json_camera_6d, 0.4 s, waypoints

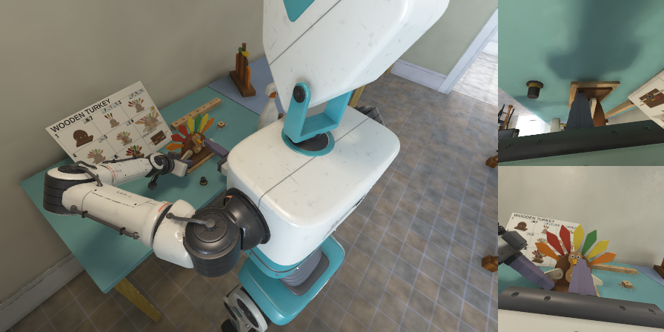R -168 -96 1000, -76 -53 37, 64 -55 54, 0. L -251 -13 1031, 24 -5 97, -91 -36 21, 0. Base. Camera 820, 7 -65 -75
{"right": {"position": [-0.168, -0.096, 1.000], "rotation": [0.081, -0.647, -0.758, 0.643, -0.547, 0.536], "gripper": 0.000}, "left": {"position": [-0.251, -0.013, 1.031], "rotation": [-0.340, 0.932, 0.129, -0.909, -0.361, 0.211], "gripper": 0.000}, "base": [0.000, 0.000, 0.000]}

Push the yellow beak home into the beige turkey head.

{"right": {"position": [-0.101, -0.146, 1.004], "rotation": [0.081, -0.647, -0.758, 0.650, -0.543, 0.532], "gripper": 0.040}, "left": {"position": [-0.243, -0.010, 1.001], "rotation": [-0.408, 0.909, 0.085, -0.875, -0.416, 0.249], "gripper": 0.000}, "base": [0.000, 0.000, -0.001]}
